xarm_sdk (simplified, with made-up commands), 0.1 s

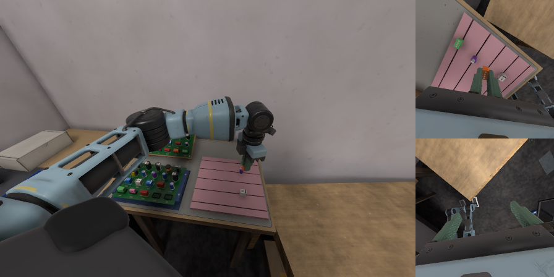R 341 -364 218, 0 0 -100, 0 -100 0, 110. L 583 116 79, 0 0 -100, -70 -72 0, 12. Base. Head 32 36. Camera 196 46 473, 69 43 -59, 53 -85 0
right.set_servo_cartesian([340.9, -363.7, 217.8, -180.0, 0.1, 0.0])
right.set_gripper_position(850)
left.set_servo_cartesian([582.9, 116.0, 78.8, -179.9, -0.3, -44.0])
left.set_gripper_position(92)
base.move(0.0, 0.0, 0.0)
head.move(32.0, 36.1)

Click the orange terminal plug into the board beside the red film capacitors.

right.set_servo_cartesian([340.9, -363.4, 218.0, -180.0, 0.1, 0.0])
left.set_servo_cartesian([545.4, 151.5, 81.8, -180.4, -0.2, -47.5])
left.set_gripper_position(52)
base.move(-0.2, -0.1, 0.0)
head.move(31.9, 36.1)
